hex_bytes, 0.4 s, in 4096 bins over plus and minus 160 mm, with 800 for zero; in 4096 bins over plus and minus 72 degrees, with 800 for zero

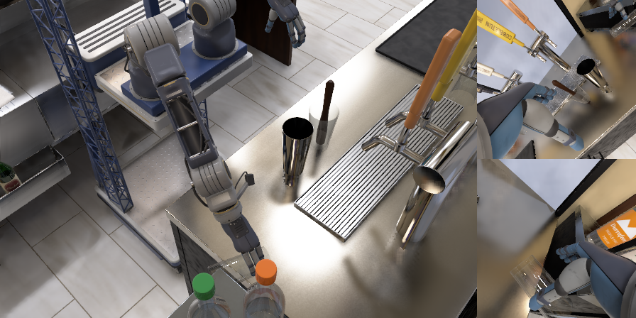R 7 960 518, 8 100 4, 51 -1 -86, 81, tips 12 -11 103, 18 89 104, 3 90 105, -11 90 102. L 103 743 1045, 0 100 0, -72 0 69, 81, tips 13 10 103, 18 -89 104, 3 -89 105, -11 -90 102. Camera 1059, -2 77 64, 100 2 0

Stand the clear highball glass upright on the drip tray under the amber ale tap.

7B97F0899800800800000800800800800800800800800800800800800800800800800800800000800800800800800800800800800800800800
